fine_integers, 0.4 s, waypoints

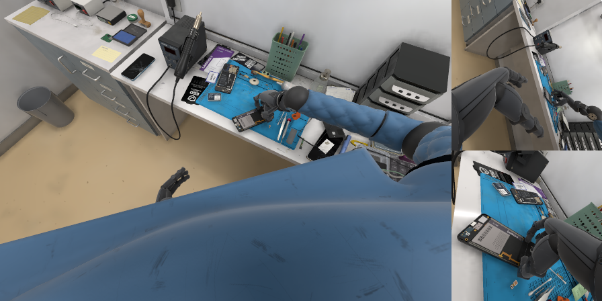R 483 -273 767, 0 1 -100, 100 8 0, 19, tips 17 21 108, 26 71 109, 6 44 75, -13 40 67. L 266 69 787, 24 -97 8, -91 -19 37, 96, tips 17 13 122, 29 -106 124, 6 -107 125, -18 -107 121. Head -15 66. Camera 104 -16 1370, 39 -10 -91, -26 -97 0
48315,-27275,76680,-21293,-22982,-116,1933,1715,2142,10801,2612,7057,10924,560,4393,7487,-1312,4047,6687,26607,6890,78737,14260,-7345,11361,9600,1684,1261,12197,2905,-10595,12350,560,-10687,12460,-1800,-10704,12098,-2624,11535

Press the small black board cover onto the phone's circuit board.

48309,-27272,75872,-21278,-23009,-125,1619,1747,2470,10688,2603,6649,10794,560,4392,7415,-1308,3985,6720,26610,6908,78736,14252,-7353,11370,9600,1683,1261,12197,2905,-10594,12350,560,-10686,12460,-1800,-10704,12098,-2781,11528
